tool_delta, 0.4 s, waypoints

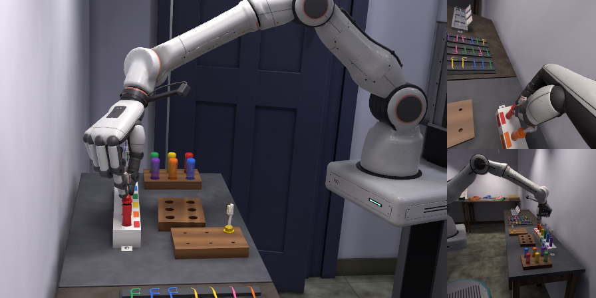R -189 460 1238, 11 98 -14, -53 -6 -85, 0, tips 21 52 176, 23 74 178, 9 64 89, -14 61 80, -31 59 73. Base. Camera 588, 2 28 96, 100 -6 0

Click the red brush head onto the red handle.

R499497509501500500500t502511497i502488496m500500500r500500500l501499500 B501501500
